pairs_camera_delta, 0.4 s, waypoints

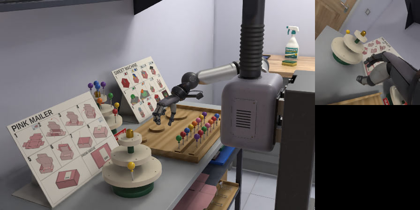R 26 67 1366, -16 99 6, -86 -11 -51, 38, tips 13 14 104, 20 65 105, 5 64 105, -8 34 55. Base. Camera 676, -3 -95 -32

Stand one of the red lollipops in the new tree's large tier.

position x=+81 y=+29 z=+109 rotation rx=+14.1 ry=+20.6 rz=-7.2 grip=+1 thumb thumb_x=+0 thumb_y=+0 thumb_z=+0 index index_x=+0 index_y=+0 index_z=+0 middle middle_x=+0 middle_y=+0 middle_z=+0 ring ring_x=+0 ring_y=+0 ring_z=+0
